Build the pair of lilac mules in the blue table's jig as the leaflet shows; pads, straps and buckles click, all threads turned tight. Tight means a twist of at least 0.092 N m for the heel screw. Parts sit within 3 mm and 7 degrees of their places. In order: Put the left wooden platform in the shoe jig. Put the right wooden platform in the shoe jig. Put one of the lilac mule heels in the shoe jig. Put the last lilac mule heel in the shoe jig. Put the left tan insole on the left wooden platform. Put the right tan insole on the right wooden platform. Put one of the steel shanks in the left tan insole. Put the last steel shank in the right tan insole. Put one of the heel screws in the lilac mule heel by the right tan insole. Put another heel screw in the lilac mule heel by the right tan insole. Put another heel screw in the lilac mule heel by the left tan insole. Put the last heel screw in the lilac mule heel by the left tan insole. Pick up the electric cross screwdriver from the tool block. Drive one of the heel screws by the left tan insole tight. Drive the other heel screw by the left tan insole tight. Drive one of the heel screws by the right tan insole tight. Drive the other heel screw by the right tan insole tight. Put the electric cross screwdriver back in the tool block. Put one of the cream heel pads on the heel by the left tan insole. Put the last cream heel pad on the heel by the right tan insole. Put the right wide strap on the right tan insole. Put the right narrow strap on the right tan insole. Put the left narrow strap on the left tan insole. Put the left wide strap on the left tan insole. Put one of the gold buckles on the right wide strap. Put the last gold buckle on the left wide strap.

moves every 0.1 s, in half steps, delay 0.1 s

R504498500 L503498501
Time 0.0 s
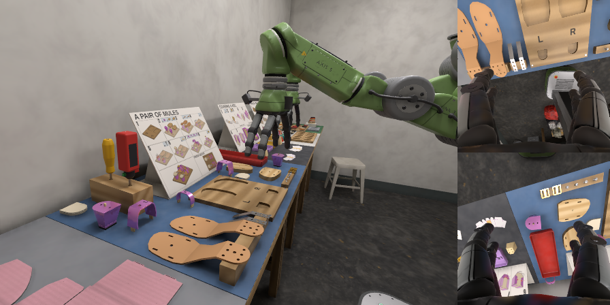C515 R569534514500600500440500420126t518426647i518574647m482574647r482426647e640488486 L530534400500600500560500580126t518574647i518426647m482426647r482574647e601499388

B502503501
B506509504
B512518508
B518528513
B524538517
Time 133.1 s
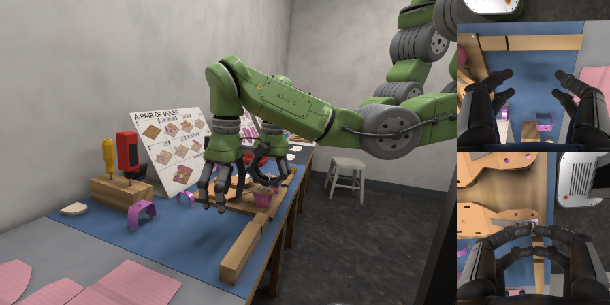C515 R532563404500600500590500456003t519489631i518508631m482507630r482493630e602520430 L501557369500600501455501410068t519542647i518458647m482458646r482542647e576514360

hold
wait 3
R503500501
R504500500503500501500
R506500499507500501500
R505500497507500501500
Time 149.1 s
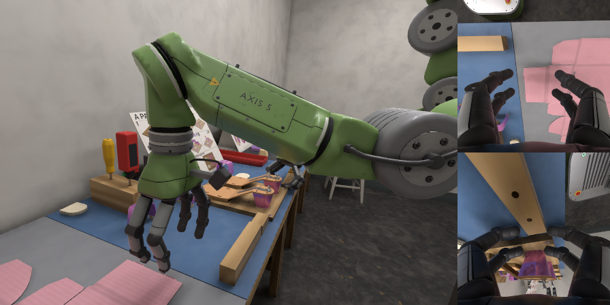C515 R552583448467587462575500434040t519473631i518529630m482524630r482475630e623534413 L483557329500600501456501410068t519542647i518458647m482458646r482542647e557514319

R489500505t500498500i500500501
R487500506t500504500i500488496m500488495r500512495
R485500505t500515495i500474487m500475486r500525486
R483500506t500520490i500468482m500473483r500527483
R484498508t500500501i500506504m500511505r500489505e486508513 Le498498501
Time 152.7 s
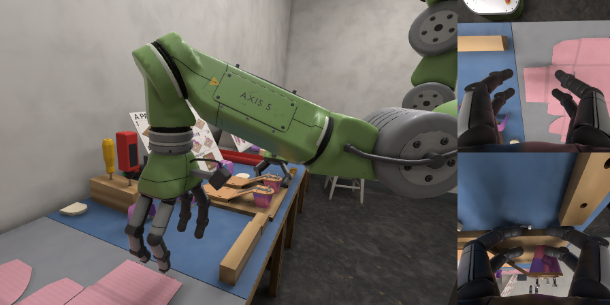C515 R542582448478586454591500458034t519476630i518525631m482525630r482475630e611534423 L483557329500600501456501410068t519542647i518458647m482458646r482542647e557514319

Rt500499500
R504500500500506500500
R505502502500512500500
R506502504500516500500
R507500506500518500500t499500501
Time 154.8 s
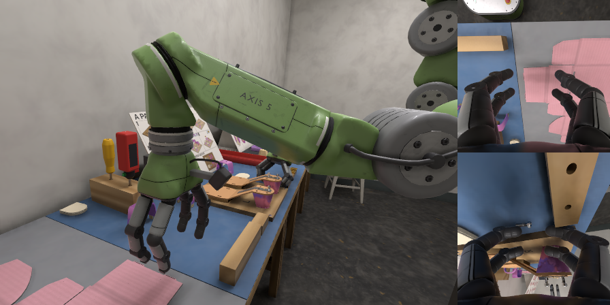C515 R543582450467586460577500436034t519475630i518525631m482525630r482475630e616537420 L483557329500600501456501410068t519542647i518458647m482458646r482542647e557514319

R499490498500494500500
R498486496500490500500
R498486496500488500500
R498490496500490500500
R499496498500492500500
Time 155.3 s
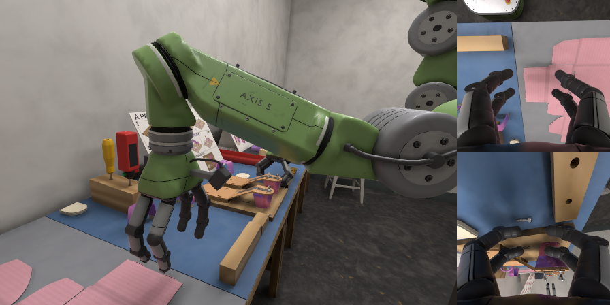C515 R542580450470586458581500441034t519475631i518525631m482525630r482475630e615536421 L483557329500600501456501410068t519542647i518458647m482458646r482542647e557514319

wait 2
R502498499
hold
Rt500503500i500497500m500498500r500503500
R501500497500498500500t500505500i500495500m500495500r500505500
Ri500495500
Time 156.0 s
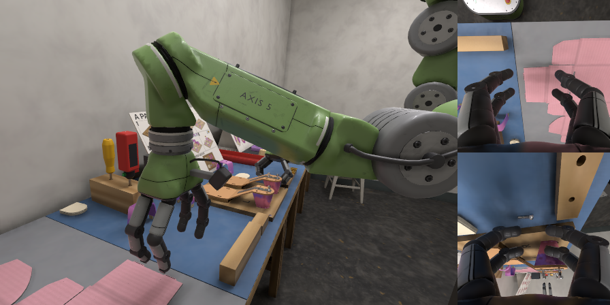C515 R542580450471586457583500444033t519476631i518525631m482524630r482476630e614535422 L483557329500600501456501410068t519542647i518458647m482458646r482542647e557514319

R501500497500496500500t500503500i500495500m500495500r500505500
R501500497500494500500t500502500i500495500m500495500r500505500
R499500498500494500500t500502500i500495500m500495500r500505500
R500500500500494500500t500503500i500495500m500495500r500505500
R500502500500494500500t500504500i500495500m500495500r500505500
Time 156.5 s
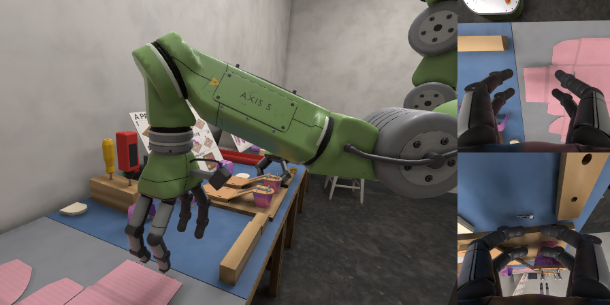C515 R542580449473586456585499447020t519481631i518517631m482517630r482483630e613535423 L483557329500600501456501410068t519542647i518458647m482458646r482542647e557514319

R500502500501494502500t500504500i500495500m500495500r500505500
R500504500t500504500i500495500m500495500r500505500
R500504500500496500500t500504500i500495500m500495500r500505500
R500504500t500504500i500495500m500495500r500505500
R500506500t500505500i500495500m500495500r500505500
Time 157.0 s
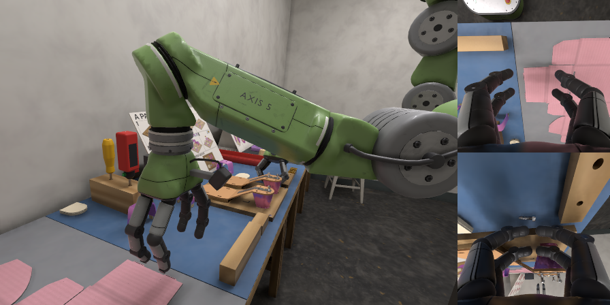C515 R542581449475586455587500451007t519487631i518510631m482510630r482490631e612534423 L483557329500600501456501410068t519542647i518458647m482458646r482542647e557514319

R500506500t500505500i500496500m500496500r500504500
R502506499t500505500
R502504499t500503499i500499499m500499499r500501499
Rt500502498i500495497m500495497r500505497
R501500502
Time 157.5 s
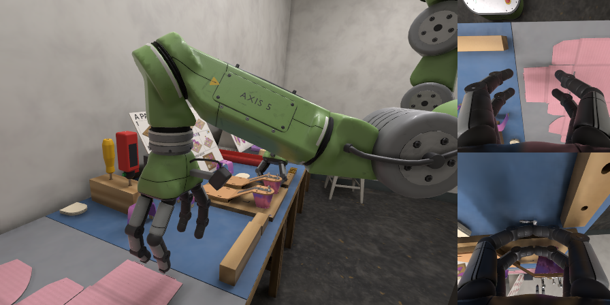C515 R541583449475586454588499452000t519493631i518506631m482507631r482493631e611535424 L483557329500600501456501410068t519542647i518458647m482458646r482542647e557514319

R501500506m500495498
R502498508r500505498
R502498510i500496498
R501498511
R501498513
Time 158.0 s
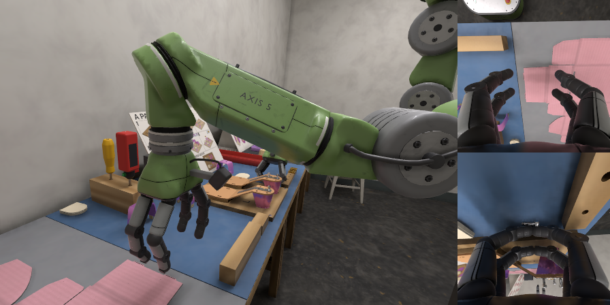C515 R541583451475586454587499452000t519492631i518505630m482506631r482494631e611534425 L483557329500600501456501410068t519542647i518458647m482458646r482542647e557514319

R500500515m500496498r500504498
R501500517
R500498520t500505497i500492495m500491494r500509494
R502498519t500511493i500484489m500483488r500517488
R501500517t500516488i500477482m500476481r500524481
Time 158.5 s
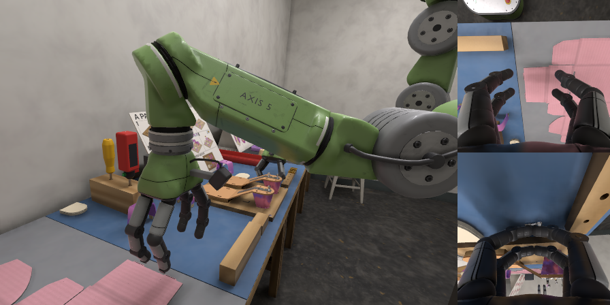C515 R541583455475586454587499452000t519492630i518504630m482506631r482494631e609533428 L483557329500600501456501410068t519542647i518458647m482458646r482542647e557514319

R501500517t500517487i500475479m500474478r500526478
R501500517t500518485i500473476m500472476r500528475
R500498520t499520483i500471472m500470472r500530472
R500500520t499521482i500470471m500469470r500531470
R500500520t500518484i500472474m500471473r500529473
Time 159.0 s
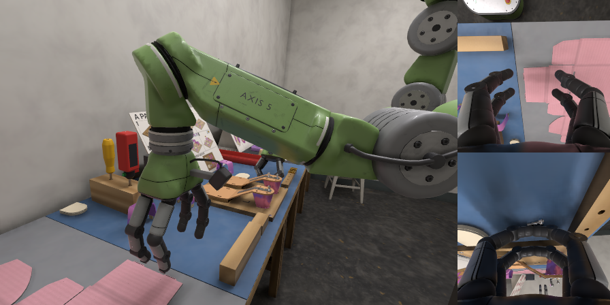C515 R541583460475586454588499452000t519494629i518504630m482505630r482495630e607532431 L483557329500600501456501410068t519542647i518458647m482458646r482542647e557514319

R500498520t501515488i500476480m500476479r500525479
R501498517t501511491i500481485m500481484r500520484
R501498517t500506494i500487490m500486489r500514489
R502500514t500502497i500493495m500492494r500508494
R502500510t499498499i500500499m500499498r500501498
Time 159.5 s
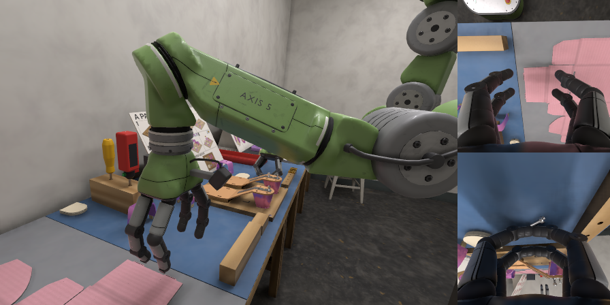C515 R541583465475585454588499452000t519493629i518503629m482505630r482495630e606530434 L483557329500600501456501410068t519542647i518458647m482458646r482542647e557514319

R501498506t499502498i500496497m500494496r500506496
R501496502t500511493i500485488m500483488r500517487
R501494497t500517488i500477480m500475479r500525479
R502488490t500519486i500474477m500473476r500528476
R502482486t500520484i500472473m500471472r500530472
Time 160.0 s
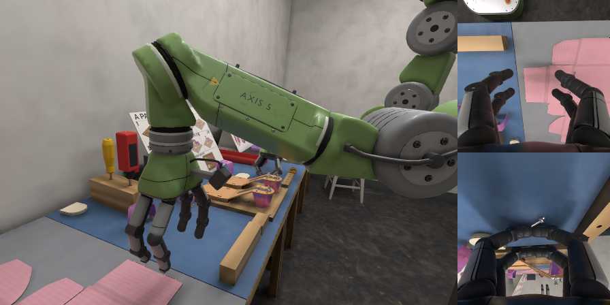C515 R541583467475586454587499452000t518493628i518503628m482505629r482495629e605530435 L483557329500600501456501410068t519542647i518458647m482458646r482542647e557514319

R502478486m500470473
R501476488i500471473r500530472
R501482493t500518486i500473476m500472476r500528475
R502488495t500514489i500477481m500476480r500524480
Rt500510492i500482486m500481486r500519485
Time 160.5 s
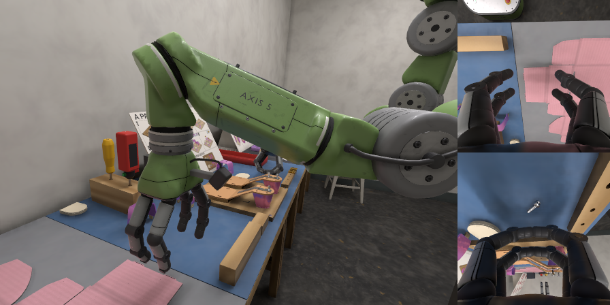C515 R541578464475586455587500451000t518494628i518504629m482505629r482495629e606530434 L483557329500600501456501410068t519542647i518458647m482458646r482542647e557514319

Rt501506495i500488491m500487490r500514490
Rt501502498i500494496m500493495r500508495
Rt500498500i500501500m500499499r500501499
Rt500497501i500503501m500501500r500499500
R502500499503494501500t500495501i500507501m500505500r500495500
R504500500504488503500t500491501i500512502m500511501r500490501
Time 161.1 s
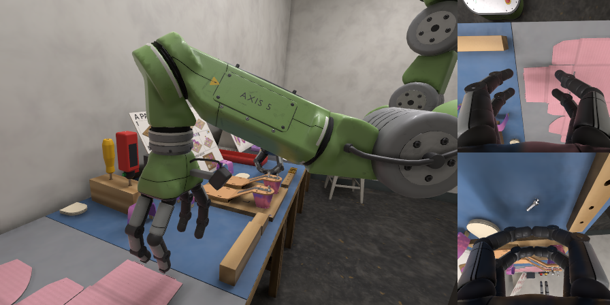C515 R541577464475586455588500452000t518490629i518505629m482507629r482493630e606530433 L483557329500600501456501410068t519542647i518458647m482458646r482542647e557514319

R506500499506476504500t500490501i500514501m500514501r500486501
R507500501510464507500r500489501
R509500500515452508500t500498500i500505500m500505500r500495500
R512500501518442509500m500501500
R515500504520434510500t500501500i500499500m500499500r500501500
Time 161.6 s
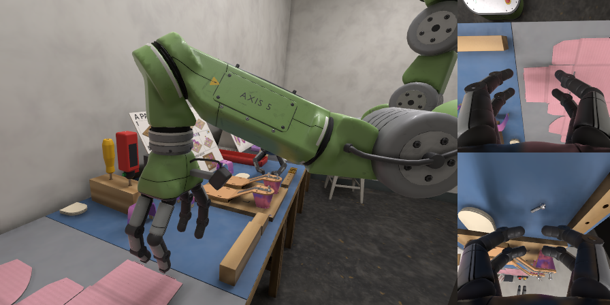C515 R543578464484588456598508480024t518480630i518519630m482520630r482480631e604528434 L483557329500600501456500410068t519542647i518458647m482458646r482542647e557514319

R515500504521426512500t500501500m500498500
R517502508523420511500t500501500r500502500
R518504509524416513500t500501500i500499500
R515504513524414513500t500501500
R515504513524414513500m500499500
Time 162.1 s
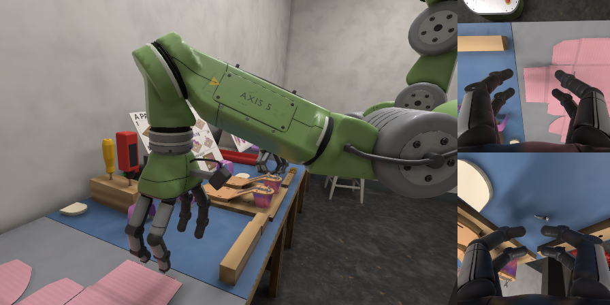C515 R547579467500595469586515549021t518481630i518518630m482518630r482482631e602523433 L483557329500600501456501410068t519542647i518458647m482458646r482542647e557514319

R513502514524416513500
R513502514522420514500t500501500i500499500r500501500
R509502515521428512500
R507502515518438509500
R505500511515448508500
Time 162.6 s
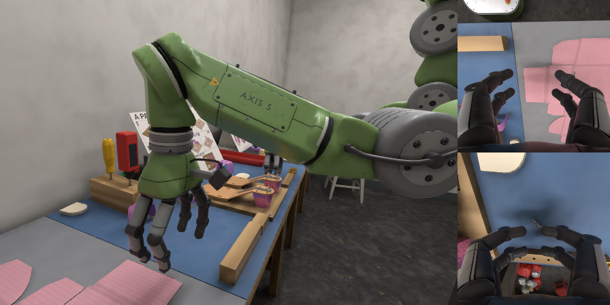C515 R549580471503600491531507595019t518483630i518517630m482518630r482483630e605523427 L483557329500600501456501410068t519542647i518458647m482458646r482542647e557514319

R504502509512458508500
R503500507509470505500
R502500504506482504500
R503500501504492503500
Re499478498
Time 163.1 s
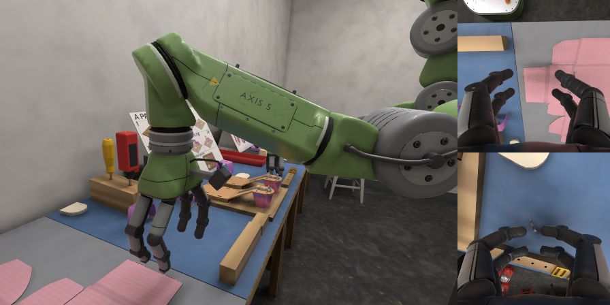C515 R550581474500600500502500600019t518483630i518517630m482518630r482483630e608524424 L483557329500600501456501410068t519542647i518458647m482458646r482542647e557514319

hold
R502498499500500500500
hold
hold
R502512499
R502524499
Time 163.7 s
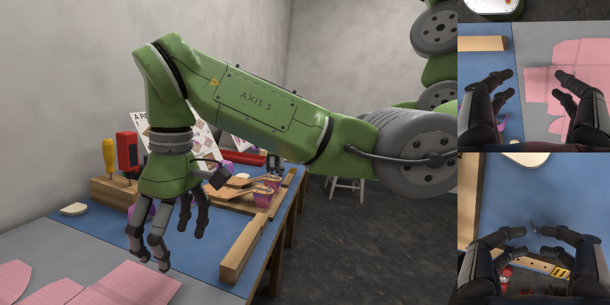C515 R550581474500600500501500600019t518483630i518517630m482518630r482483630e609522423 L483557329500600501456501410068t519542647i518458647m482458646r482542647e557514319

R502526499
R502518499500500500500
hold
hold
hold
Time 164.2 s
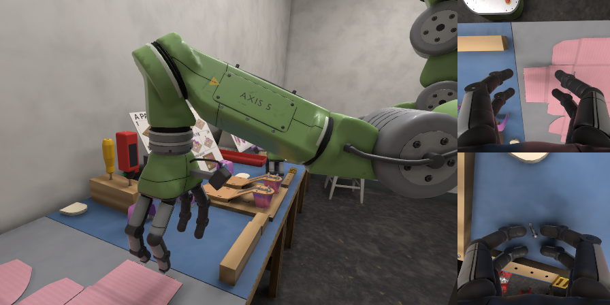C515 R550586473500600500501500600019t518483630i518517630m482518630r482483630e609524423 L483557329500600501456501410068t519542647i518458647m482458646r482542647e557514319

R502500499
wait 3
R502500499t500504500i500495500m500496500r500505500
R502502499
Rt500504500m500496500r500505500
Rt500503500i500495500m500496500r500505500
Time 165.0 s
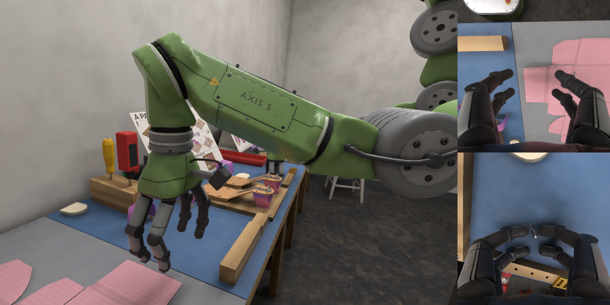C515 R550586473500600500501500600011t518486630i518513630m482515630r482487630e609524423 L483557329500600501456501410068t519542647i518458647m482458646r482542647e557514319

Rt500503500i500495500m500496500r500505500
Rt500503500m500496500r500505500
Rt500504500i500495500m500496500r500505500
Rt500504500i500495500m500496500r500504500
Rt500501500m500496500
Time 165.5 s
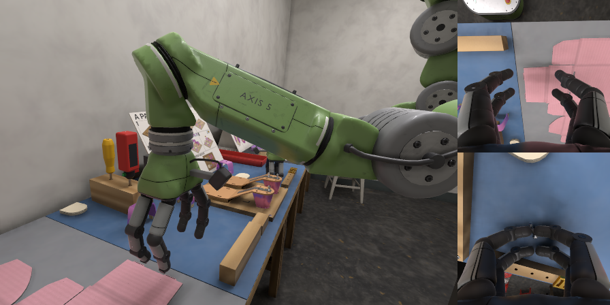C515 R550586473500600500501500600000t518491630i518507630m482509630r482494630e609524423 L483557329500600501456501410068t519542647i518458647m482458646r482542647e557514319

Rt500498500i500501500m500495500r500502500
Rt500501499i500497498m500498498r500503498
Rt500503499m500498498
R502496499
R502490499i500497499
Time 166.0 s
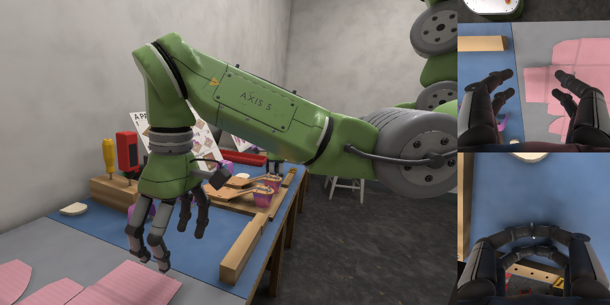C515 R550586473500600500501500600000t518491630i518506630m482508630r482495630e609524423 L483557329500600501456501410068t519542647i518458647m482458646r482542647e557514319

R500484500
R500482500i500496498r500503499
R502480499
R502480499
R502480499e497482504 Le498502501
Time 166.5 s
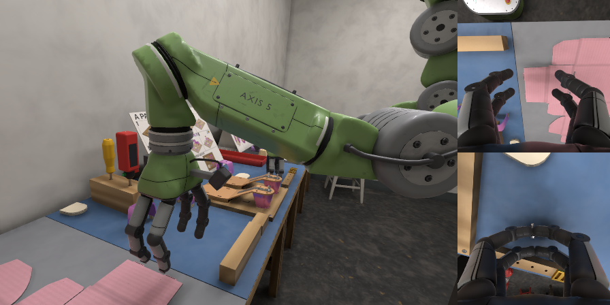C515 R550582473500600500501500600000t518492631i518506631m482508630r482495630e609523423 L483557329500600501456501410068t519542647i518458647m482458646r482542647e557514319

R502484499
R502490499
R502496499
hold
hold
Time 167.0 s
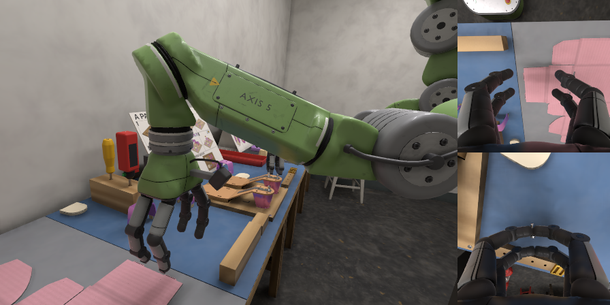C515 R550579473500600500501500600000t518492631i518506631m482508630r482495630e609520423 L483557329500600501456501410068t519542647i518458647m482458646r482542647e557514319

hold
R499500498500530500500
R496502497500558500500
R494502496500572500500
R494502496500572500500
R495502498500572500500
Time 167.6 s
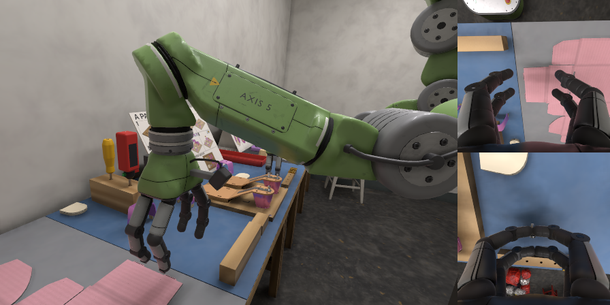C515 R549580473500600500534500594000t518492631i518506631m482508630r482495630e608521424 L483557329500600501456501410068t519542647i518458647m482458646r482542647e557514319

R495504498500574500500
R495502498500574500500
R494502496500572500500
R494502496500572500500
R494502496501572502500
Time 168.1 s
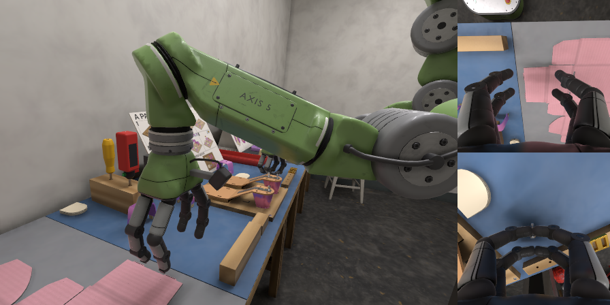C515 R547581472501600500584500554000t518492631i518506631m482508630r482495630e607524424 L483557329500600501456501410068t519542647i518458647m482458646r482542647e557514319

R496502495501572502500
R494502496500572500500
R495502498500574500500
R495502498500572500500
R496502497500570500500
